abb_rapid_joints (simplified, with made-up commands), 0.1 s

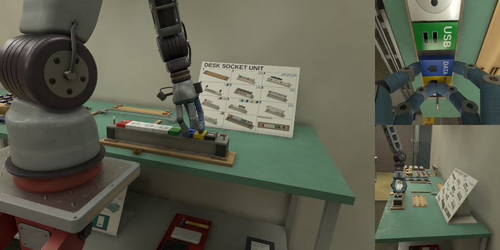R joints 18 19 139 -50 24 28, 627 -189 86, 0 -32 -95, 100 1 0, 42, tips 19 -30 146, 18 28 146, -18 3 146, -18 -7 146. Torso joints 392. Base. Camera -65 -368 322, 91 27 -30, 30 -95 4
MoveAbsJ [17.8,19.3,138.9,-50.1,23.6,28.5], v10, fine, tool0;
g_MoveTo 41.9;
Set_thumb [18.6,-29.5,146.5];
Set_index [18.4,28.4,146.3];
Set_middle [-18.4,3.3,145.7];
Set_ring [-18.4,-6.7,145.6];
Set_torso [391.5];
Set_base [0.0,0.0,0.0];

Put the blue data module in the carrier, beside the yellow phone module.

MoveAbsJ [17.8,19.4,138.9,-50.3,23.5,28.7], v10, fine, tool0;
g_MoveTo 28.3;
Set_thumb [18.7,-27.0,146.0];
Set_index [18.4,23.9,146.3];
Set_middle [-18.4,1.9,144.2];
Set_ring [-18.4,-5.2,144.2];
